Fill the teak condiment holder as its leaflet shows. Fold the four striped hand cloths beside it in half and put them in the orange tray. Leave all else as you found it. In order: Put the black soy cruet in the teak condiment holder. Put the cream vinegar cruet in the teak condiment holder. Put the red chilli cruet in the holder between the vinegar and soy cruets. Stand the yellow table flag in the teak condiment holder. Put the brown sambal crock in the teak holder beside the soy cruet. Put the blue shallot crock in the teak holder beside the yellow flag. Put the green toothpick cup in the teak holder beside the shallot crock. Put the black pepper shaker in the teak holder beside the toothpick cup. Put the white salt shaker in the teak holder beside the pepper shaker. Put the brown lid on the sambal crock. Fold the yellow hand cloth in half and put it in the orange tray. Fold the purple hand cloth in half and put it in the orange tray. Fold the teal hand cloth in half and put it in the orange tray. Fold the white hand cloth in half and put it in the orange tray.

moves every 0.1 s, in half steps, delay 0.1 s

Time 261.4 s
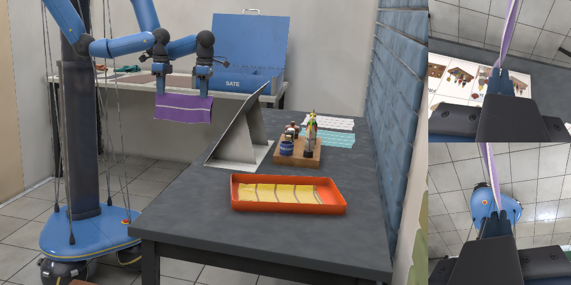C517 R449592718500600500479500402003e370545722 L494592708500600500521500598002e438548763

B537447506
B537447506
B537448507
B537449506
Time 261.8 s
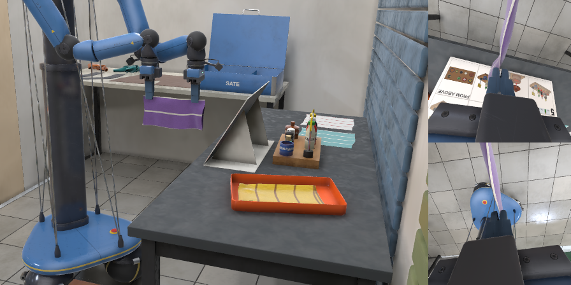C517 R441592692500600500481500402003e362545695 L487592683500600500519499598002e430548737

B536449506
B535450506
B533452506
B532454506
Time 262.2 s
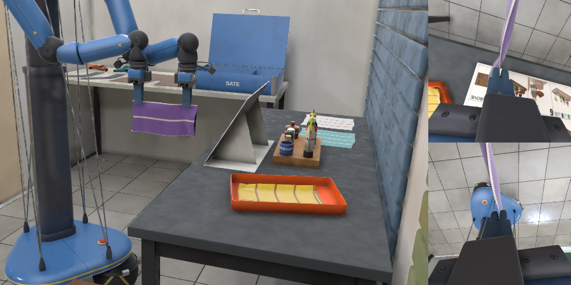C517 R435593667500600500482500402003e355545668 L480592659500600501517499598002e422548711

B531457505
B529459505
B527462505
B525465504
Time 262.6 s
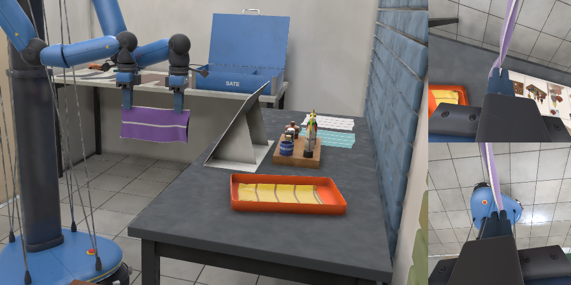C517 R429592645500600500484500401003e350545645 L475592638500600501516499599002e416548689

B523468504
B520471504
B517474503
B515478502
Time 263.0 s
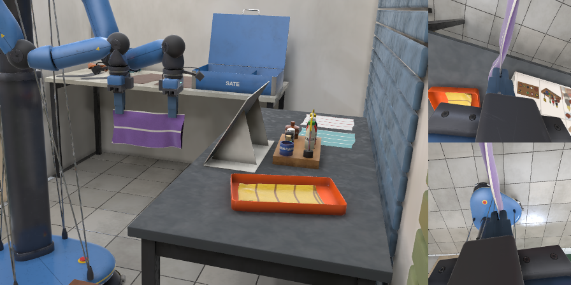C517 R425593629500600500485500401003e346545628 L472592622500600501515499599002e412548673

B512482502
B510487502
B507491501
B504495501
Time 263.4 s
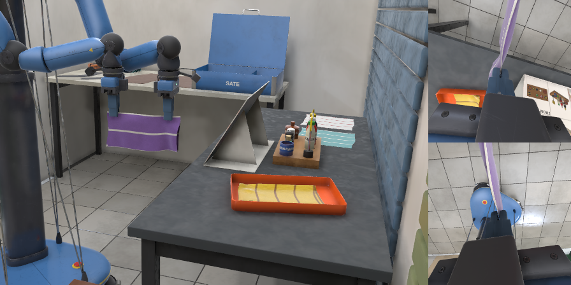C517 R423592620500600500486500401003e344545619 L469592613500600501514499599002e409548664

hold
B502501500
B506503500
B510505500
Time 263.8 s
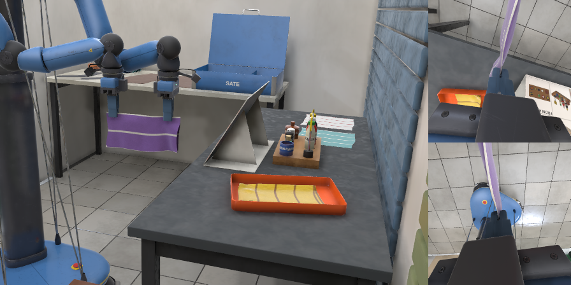C517 R423592619500600500486500401003e344545617 L469592612500600500514499599002e409548663

B514507500
B517509500
B521510501
B523511501
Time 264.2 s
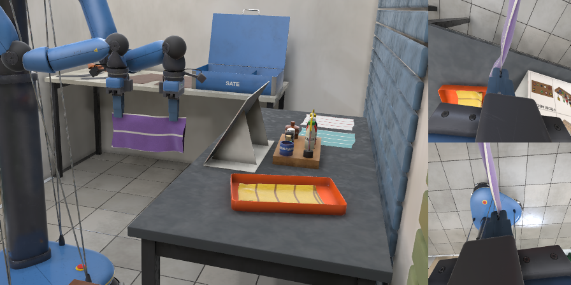C517 R429592617501600500486500401003e350545615 L475592610500600500514500599002e415548660

B526513501
B528514501
B530515501
B531516501
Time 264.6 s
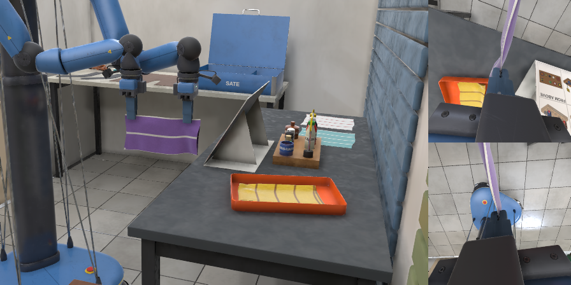C517 R441592612500600500487500401003e362545610 L487592606500600500513500599002e427548656

B533517501
B534517501
B536518501
B536518501
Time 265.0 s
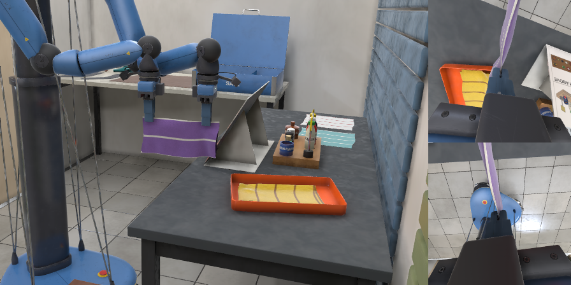C517 R457592607500600500487500401003e377545604 L503592600500600500513500599002e442548650

B536518501
B535517501
B534517501
B533517501
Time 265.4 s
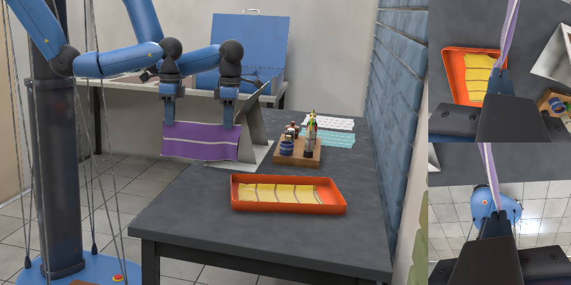C517 R474592600500600500487500401003e394545598 L520592594500600500513500599002e459548644

B532517501
B531515501
B529514501
B526513501
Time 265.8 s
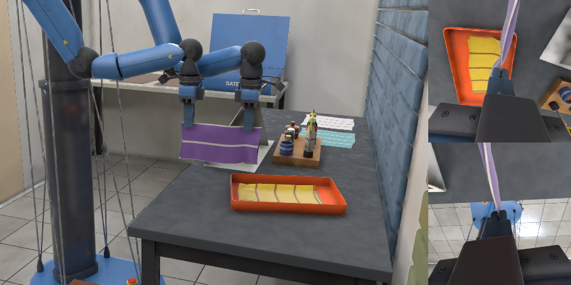C517 R489592595500600500487500401003e410545592 L535592589500600500512500599002e474548638

B523512500
B520510500
B517509501
B514507501
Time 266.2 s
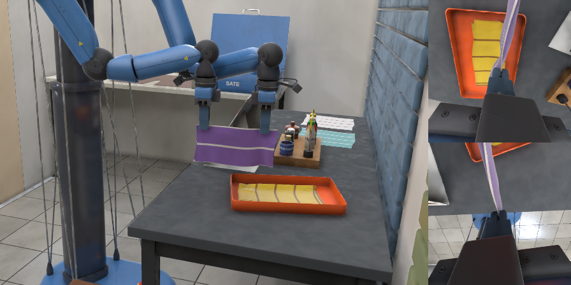C517 R500593591500600500488500401003e421545588 L547592585500600501512499599002e485548634

B511505500
B507503500
B503502500
hold
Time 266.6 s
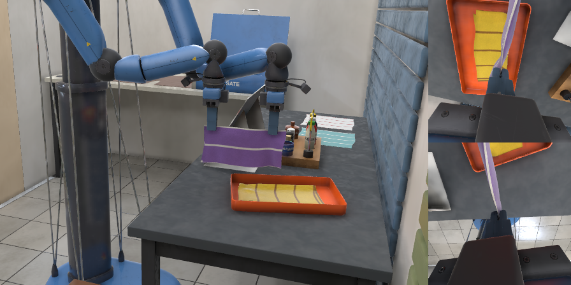C517 R506593589500600500488500401003e426545586 L552592583500600500512500599002e490548632

hold
hold
hold
hold
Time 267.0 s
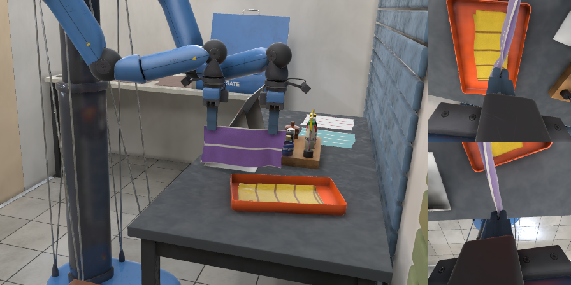C517 R505592589500600500488500401003e426545586 L552592583500600500512500599002e491548632

hold
hold
hold
hold
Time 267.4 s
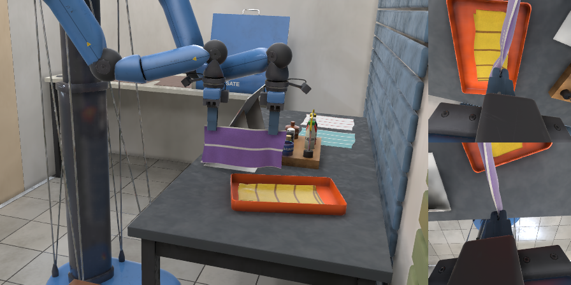C517 R506593589500600500488500401003e426545586 L552592583500600501512499599002e491548632

hold
hold
hold
hold
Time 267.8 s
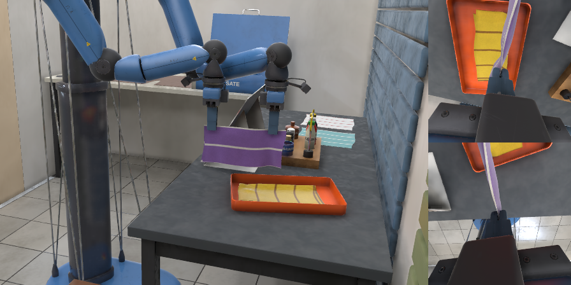C517 R505592589500600500488500401003e426545586 L552592583500600500512500599002e491548632

hold
hold
hold
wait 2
B503503501
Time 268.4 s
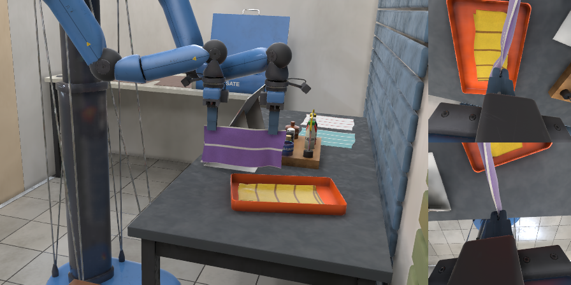C517 R505592589500600500488500401003e426545586 L552592583500600500512500599002e491548632

B509510502
B517518503
B523525504
B527529505
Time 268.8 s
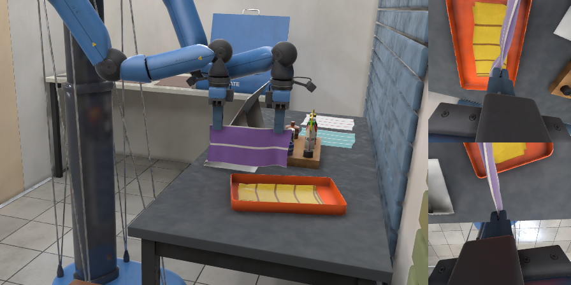C517 R512592590501600500488500401003e432545586 L558591584501600500512499599002e496548633

B529531505
B528530505
B524526505
B518520504
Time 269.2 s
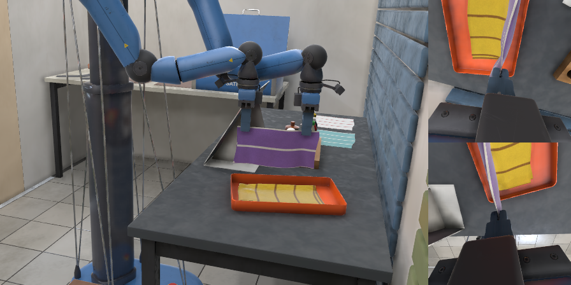C517 R533593591500600500490500401003e451545586 L580593587500600500510500600002e515548634

B512512502
hold
hold
hold
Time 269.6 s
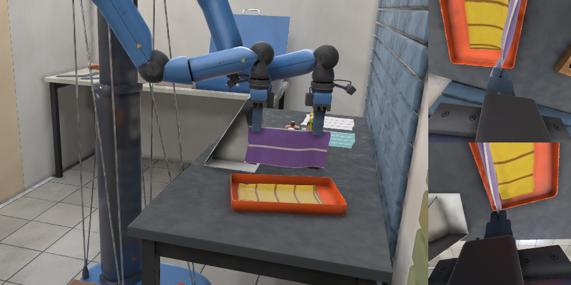C517 R540593592500600500491500400003e460545586 L586593587500600500509500600002e523548635

hold
hold
hold
B500500500
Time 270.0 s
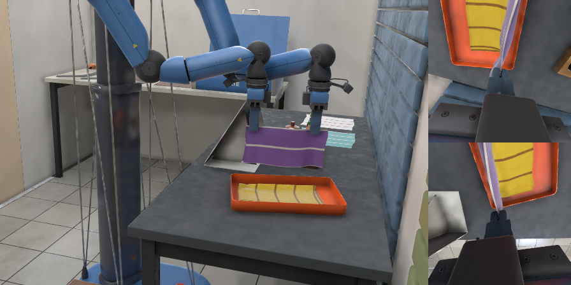C517 R538592592501600500491500400003e459545586 L584592587500600500509499600002e522548635

hold
hold
R494500483 L494500486
R497506466501498501500 L497508469500498500500
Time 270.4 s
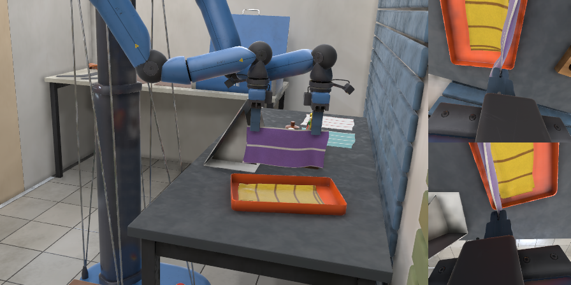C517 R538592591500600500491500400003e459545586 L585592587500600500509500600002e522548635

R499512449501496501500 L501514453500496500500
R500514436499494501500 L502516443500496500500
R499516432 L501516439499496501500
R498514431500496500500 L498514439497494500500
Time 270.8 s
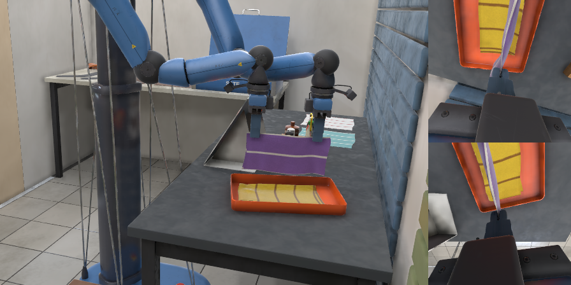C517 R538595579499600500494500400003e459545582 L585595576500600501507499600002e525546630

R496514432499494499500 L496512441499494499500
R496514435499494499500 L496512441500496500500
R498516436 L496514443500496500500
R499518441500496500500 L498518448499496499500
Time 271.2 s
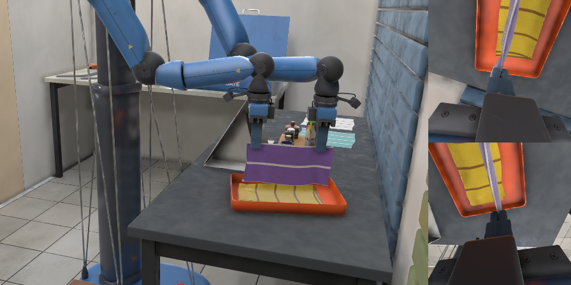C517 R538599564500600500497500400003e459545577 L584599563499600501503499600002e528540621

R499522452 L501522459499496499500
R499526466 L501526470
R497532483 L500532483
R497536494 L499534496
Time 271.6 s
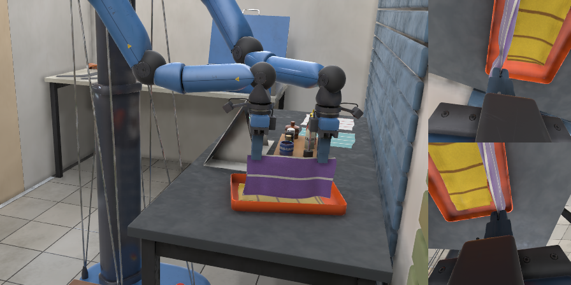C517 R538604555500600500499500400003e460544573 L584605554500600500501500600002e531535614

R499534501 L499534501
R501530504 L499532504
R502526510500498500500 L502524510
R499520516 L502520516
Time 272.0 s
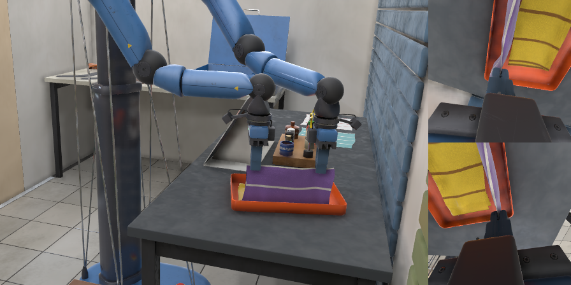C517 R537612555499600500499500400003e460544573 L584612555500600500501500600002e532533612

R500516520 L500516520
R499514524 L499514521
R499512524 L499512524
R498514523 L499512524
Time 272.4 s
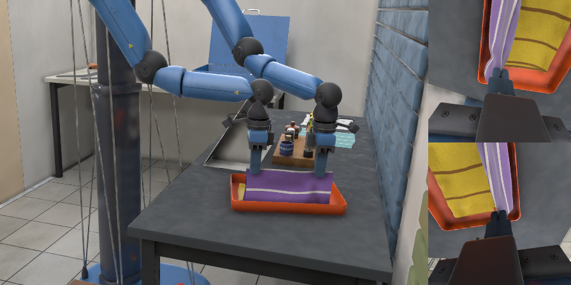C517 R537616560499600500499500400003e460544574 L584616559500600500501500600002e532535615

R500514523 L499514524
R502514524 L500516523
R500514523 L500516523
R499514524 L500514523
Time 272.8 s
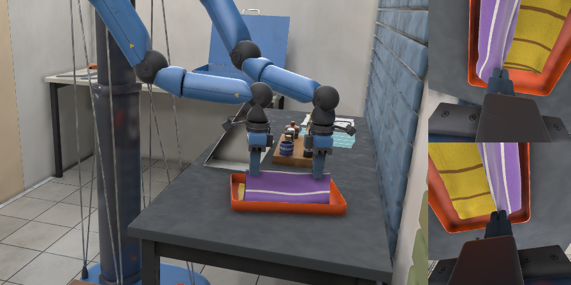C517 R538619565499600500499500400003e460544576 L584619564500600500501500600002e530538619

R499514524 L499514524
R499516524 L499516524
R499516524 L500516523
R500516523 L500516523
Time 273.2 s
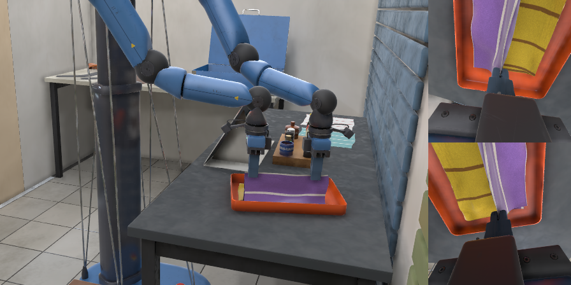C517 R537623570499600500499500400003e461544578 L584623569500600500501500600002e529541622

R499518521 L500518523
R500518520 L500518520
R500518520 L500520520
R500520520 L499520521
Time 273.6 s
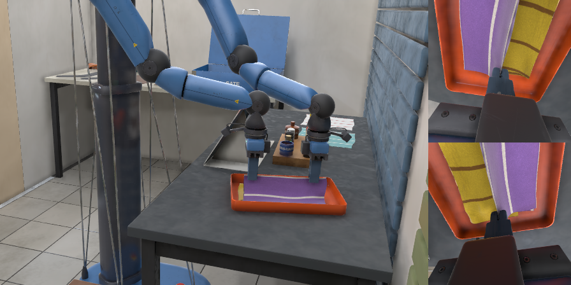C517 R537627575499600500499500400003e462544580 L584627574500600500501500600002e528542625

R499520518 L499520518
R500520517 L500520517
R499522518 L499520518
R500522520 L500522520
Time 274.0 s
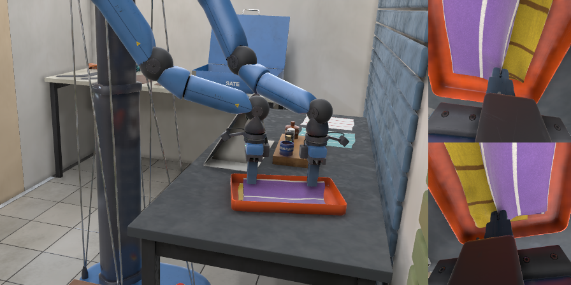C517 R537631579499600500499500400003e464543581 L584632578500600500501500600002e528543627

R502520518 L500522520
R500518517 L500520517
R499514513 L499514513
R500508508 L500508508
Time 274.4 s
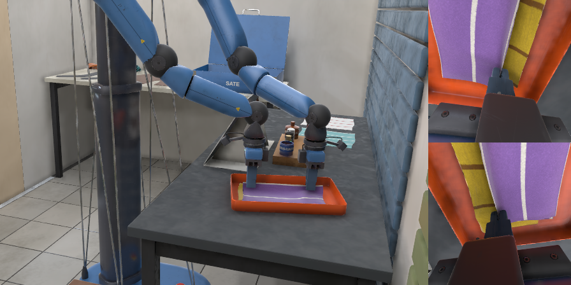C517 R537636583499600500499500400003e467540583 L584636582500600500501500600002e528544628

hold
R499500501 L499500501
hold
hold
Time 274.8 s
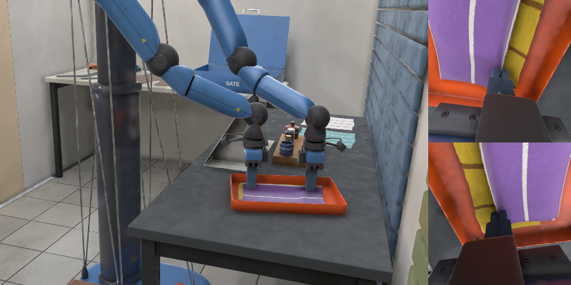C517 R537637583499600500499500400003e467540583 L584637583500600500501500600002e528544629

R499500501499500499512 L497498500500500500512
R499500501499500499522 L497498500500498500522
R497500503 L497500503
R499500507 L499500507
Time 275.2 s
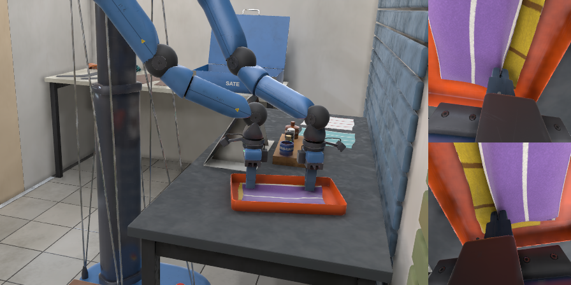C517 R537637584500600499499499400003e467541584 L584637583500600500500500600003e528544629

R499502510 L500500511
R500502511 L500500511
R500502514 L500502511
R500500514 L499502513
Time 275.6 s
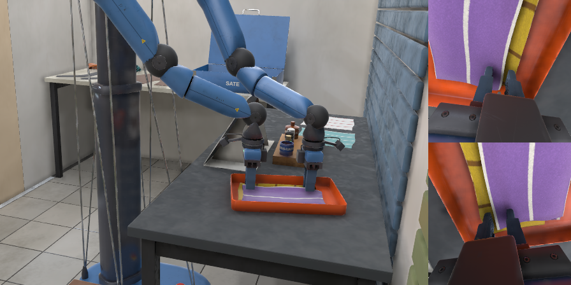C517 R537637586500600499499499400025e467540584 L584637585500600500500500600024e527545630

R500500514 L500502514
R500502514 L500502514
R499500513 L499500513
R499500510 L500498511
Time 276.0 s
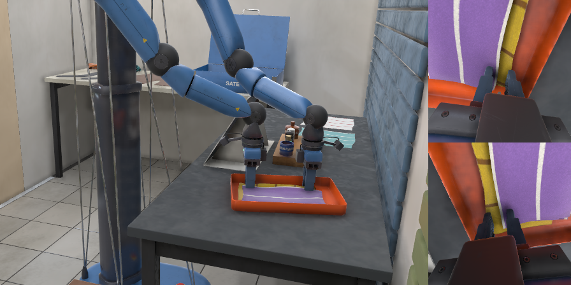C517 R537638589500600499499499400025e467540586 L584638588500600500500500600024e526546632

R499498507 L500498508
R500494506 L500496506
R500486503 L499486501
R500480500 L499478499
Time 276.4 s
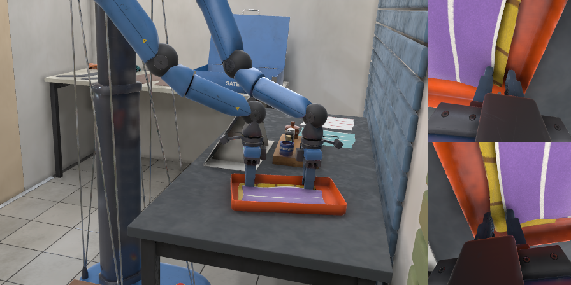C517 R537637590500600499499499400025e467540586 L584637590500600500500500600024e525547634

R499486499
R499496499
L500498500
L500498500
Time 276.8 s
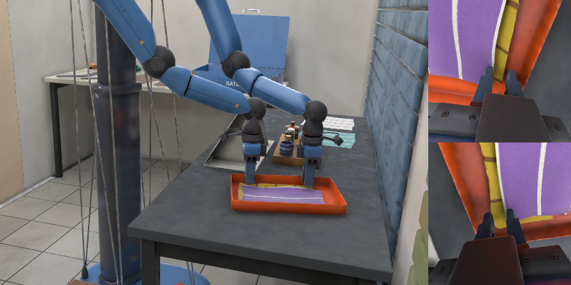C517 R537634590500600500499500400025e465542586 L584634590500600500500500600024e523548635

hold
R500496500 L500498500
R500480497 L500480497
R498460493 L500458494500502500500
